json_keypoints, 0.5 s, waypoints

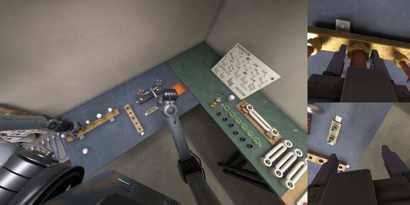R 462 33 231, 0 0 -100, 0 -100 0, 94. L 93 600 79, 0 0 -100, 81 -59 0, 52. Base. Head 22 69. Camera 212 21 945, 34 14 -93, 37 -93 0
{"right": {"points": [462.2, 32.8, 351.4, 462.2, 89.8, 231.4, 462.2, -24.2, 231.4]}, "left": {"points": [93.1, 600.0, 199.3, 122.0, 578.4, 79.2, 63.7, 621.3, 79.3]}, "base": [0.0, 0.0, 0.000], "head": [0.382, 1.199]}

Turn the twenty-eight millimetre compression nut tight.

{"right": {"points": [462.0, 32.9, 351.6, 462.0, 89.9, 231.6, 462.0, -24.1, 231.6]}, "left": {"points": [93.3, 600.2, 199.3, 116.0, 589.7, 79.3, 70.0, 610.3, 79.3]}, "head": [0.384, 1.199]}
